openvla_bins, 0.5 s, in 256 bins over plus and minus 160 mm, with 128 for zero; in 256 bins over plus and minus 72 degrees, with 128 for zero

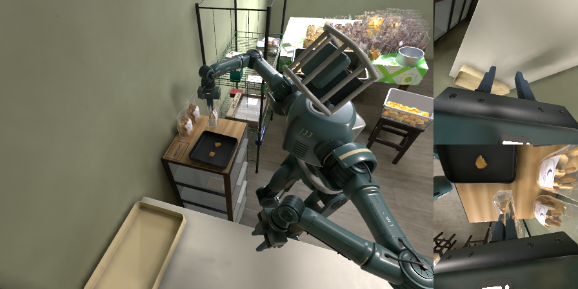R -31 -198 1297, 8 67 74, -98 -8 17, 3. L 138 321 810, -34 68 65, 18 72 -67, 42. Base. Camera 1874, -8 -67 -74

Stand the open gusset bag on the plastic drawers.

128 126 127 128 127 127 12 128 128 128 128 128 128 98 128 128 128
